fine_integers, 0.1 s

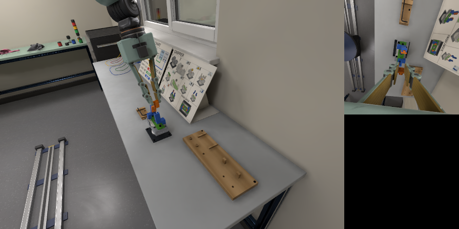R 874 232 203, 7 -25 -97, 100 5 6, 21. Base. Camera 695 -370 557, 32 75 -58, 89 -44 -8
87405,23163,20268,20160,20989,-1886,2076,0,0,0

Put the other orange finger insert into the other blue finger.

86773,23938,18768,20658,20799,-1972,1303,4,-19,-1
